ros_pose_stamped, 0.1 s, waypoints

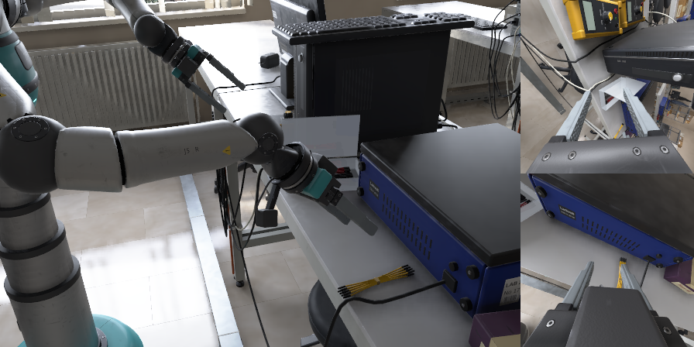R 576 -380 912, 68 3 -73, 26 -94 20, 50. L 475 87 987, 70 -27 -67, 65 -15 74, 60. Camera 286 -958 1327, 21 87 -46, 97 -25 -4
right_pose: {position: {x: 0.5765, y: -0.3800, z: 0.9121}, orientation: {x: 0.917, y: 0.163, z: 0.362, w: 0.047}}
right_gripper: {position: 0.0501}
left_pose: {position: {x: 0.4751, y: 0.0867, z: 0.9866}, orientation: {x: 0.726, y: 0.553, z: 0.213, w: 0.349}}
left_gripper: {position: 0.0603}

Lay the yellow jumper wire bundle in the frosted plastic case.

right_pose: {position: {x: 0.5782, y: -0.4092, z: 0.9049}, orientation: {x: 0.927, y: 0.127, z: 0.352, w: 0.033}}
left_pose: {position: {x: 0.4751, y: 0.0870, z: 0.9866}, orientation: {x: 0.725, y: 0.552, z: 0.219, w: 0.349}}
